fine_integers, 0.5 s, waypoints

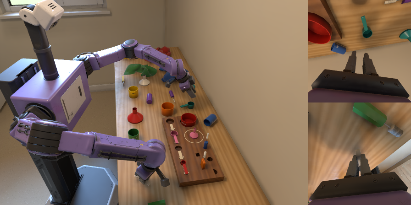R 507 -249 40, -22 12 -97, -50 -86 0, 12. L 682 253 134, 48 21 -85, -4 97 22, 23. Base. Camera 634 -765 844, -13 78 -61, 99 16 0
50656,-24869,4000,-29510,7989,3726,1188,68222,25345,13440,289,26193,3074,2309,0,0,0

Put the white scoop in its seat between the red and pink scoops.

61637,-12213,8979,-26546,16566,735,0,68209,25418,13430,285,26193,3062,2309,-2,1,0
